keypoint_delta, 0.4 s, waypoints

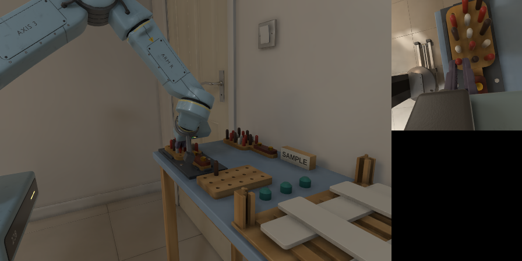R -60 217 743, -29 71 64, 91 -1 42, 10. Base. Camera 278, -1 23 97, 100 4 0

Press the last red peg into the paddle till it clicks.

R500514499510500505491500496 B500500500
